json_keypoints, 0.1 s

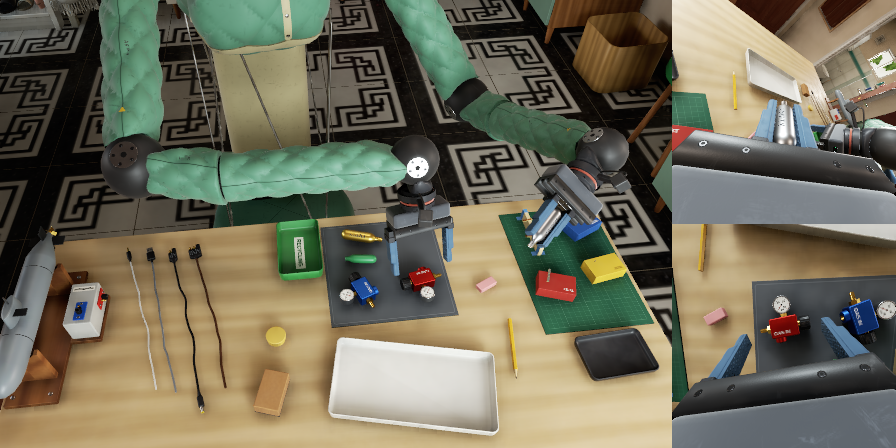R 783 185 60, 40 2 -91, 6 -100 1, 98. L 851 368 163, 52 -80 -30, -56 -59 58, 21. Camera 1373 -118 920, -64 15 -76, 24 97 -2
{"right": {"points": [734.5, 183.1, 170.1, 779.8, 244.1, 60.0, 786.4, 126.0, 60.8]}, "left": {"points": [788.3, 463.7, 199.7, 839.5, 356.0, 175.1, 862.5, 380.2, 151.2]}}

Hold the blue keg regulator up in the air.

{"right": {"points": [731.8, 169.4, 197.2, 769.0, 233.0, 85.5, 787.9, 116.2, 88.1]}, "left": {"points": [788.3, 463.6, 199.5, 845.4, 362.1, 169.0, 856.7, 373.9, 157.3]}}
